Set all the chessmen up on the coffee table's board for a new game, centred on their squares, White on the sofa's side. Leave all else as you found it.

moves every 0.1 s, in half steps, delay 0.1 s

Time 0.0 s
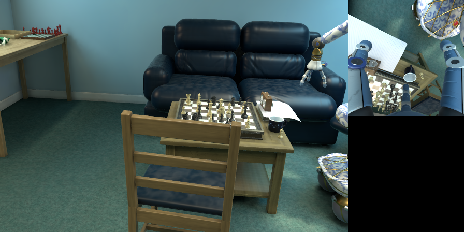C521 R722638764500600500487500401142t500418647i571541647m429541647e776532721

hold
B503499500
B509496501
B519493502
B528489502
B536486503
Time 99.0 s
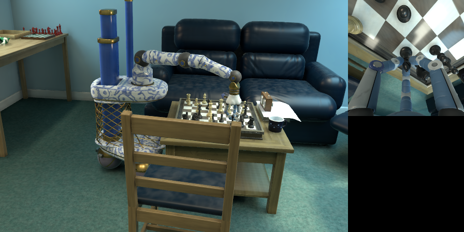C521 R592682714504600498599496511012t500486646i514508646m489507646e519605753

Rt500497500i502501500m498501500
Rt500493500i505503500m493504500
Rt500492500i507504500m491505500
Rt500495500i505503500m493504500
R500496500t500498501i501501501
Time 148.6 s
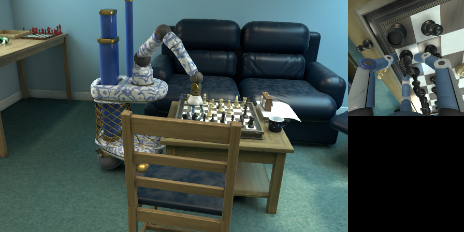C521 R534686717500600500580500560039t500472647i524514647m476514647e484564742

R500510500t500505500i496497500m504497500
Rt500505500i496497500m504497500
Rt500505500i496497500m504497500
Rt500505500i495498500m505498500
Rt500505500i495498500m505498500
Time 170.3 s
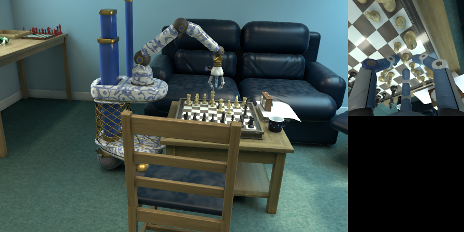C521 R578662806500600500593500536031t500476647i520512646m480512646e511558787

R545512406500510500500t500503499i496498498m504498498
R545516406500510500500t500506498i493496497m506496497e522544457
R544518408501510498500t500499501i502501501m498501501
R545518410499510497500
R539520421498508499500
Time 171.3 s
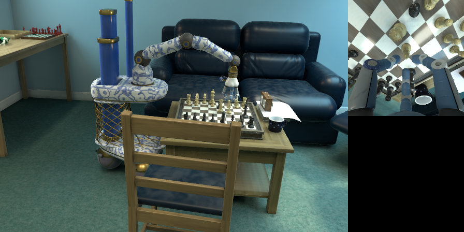C521 R596670768500600500597500523028t500478647i519511646m481511646e520579772

hold
R501512503
R501526503
R502536501
R500538500
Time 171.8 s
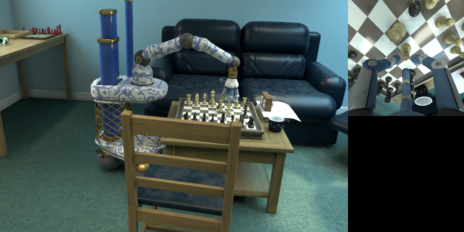C521 R596673769500600500597500523029t500478647i519511646m481511646e521580772

R500532500
R499524502t500503500i498499500m502499500
R500516500t500505500i496498500m503498500
R500510500t500505500m504498500
Rt500505500i496498500m504498500
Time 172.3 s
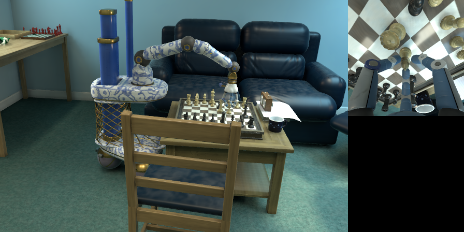C521 R596681769500600500597500523025t500480647i518511646m482510646e522584772

R500502500t500505500i496497500m504498500
Rt500505500i496497500m504498500
Rt500505500i496497500m504498500
Ri496498500m504498500
Rt500503498i497498498m503498498
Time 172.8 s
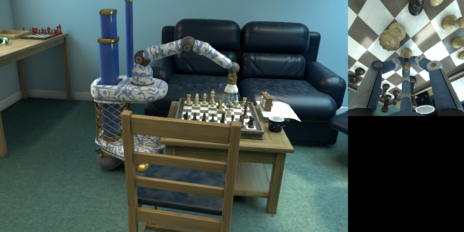C521 R596681769500600500597500523012t500487647i513507647m487508647e523584772

Rt500506496i493496495m507496495
Rt500508495i490494494m510494494
R500496500m509495495
R499482502t500507497i491495495
R501464509500502500500
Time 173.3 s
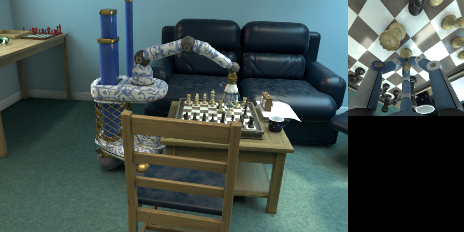C521 R596681769500600500597500523010t500489646i512507646m488508646e523584772

R503446527500504500500
R506438549500506500500
R508442571500508500500
R512454585500508500500
R511468593502510501500
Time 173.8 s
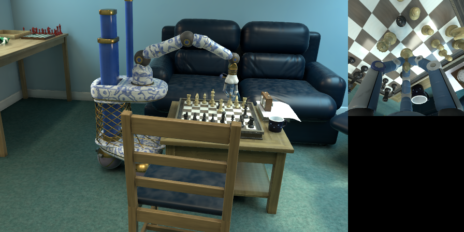C521 R598667781500600500598500518010t500489646i512507646m488508646e521577777

R511476598502512501500
R511492598500512500500e513508547
R512508596500510500500
R509532580500508500500
R508554567500508500500
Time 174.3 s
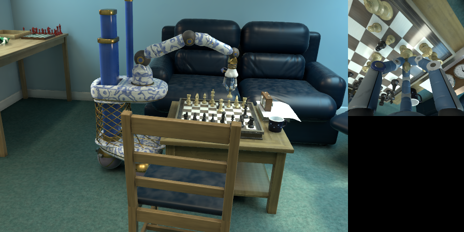C521 R601665806500600500600500509010t500489646i512507646m488508646e524577790

R505558540
R502548518
R499526502
R500510500
hold
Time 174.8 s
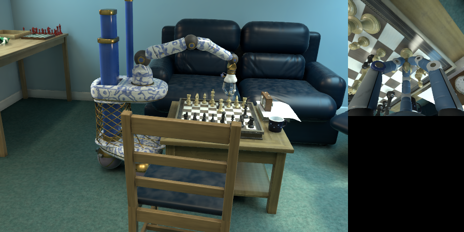C521 R602676813500600500600500506010t500489646i512507646m488508646e528585796

hold
R497508501
R495518502
R497524501
R497520501t500505498i493497497m506495497
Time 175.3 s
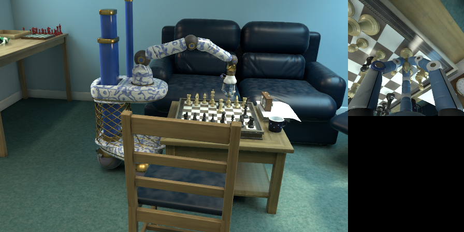C521 R601679814500600500600500506010t500489646i512507646m488508646e528585796

R500514500t500502499i497499499m502498499
R500508500t500499500i501500500m500501500
Rt500499500i501500500m499501500
Rt500498500i502501500m499501500
Rt500497500i502501500m498501500
Rt500492500i506503500m495503500
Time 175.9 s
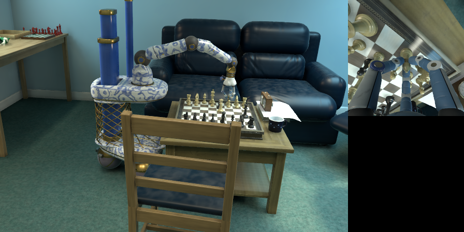C521 R601682814500600500600500506014t500487647i513508646m486508646e528587796

Rt500492500i507504500m492505500
Ri504503500m494503500
Rm498501500
R499486497
R499468497t500498500i502501500m500500501
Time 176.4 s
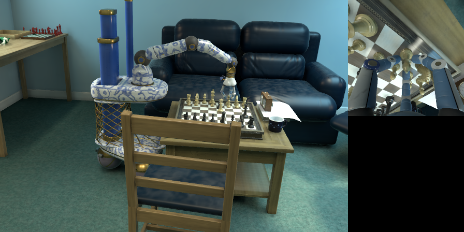C521 R601682814500600500600500506029t500478647i519511646m479512646e528587796

R493444485t500496500i504502500m497501500
R484426469t500496500
R473430446m498501500
R463450425499498502500
R458472410
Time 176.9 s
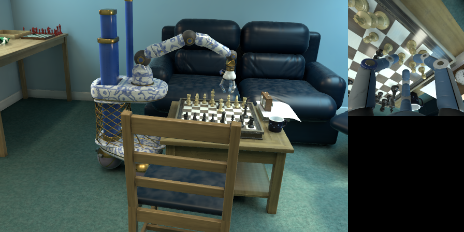C521 R598668807501600500600499506036t500474647i523513646m477513646e523575792

R455486407502496501500e464462440
R454494405e464468440
R456496405499498502500e466474447
R463504425
R474516448
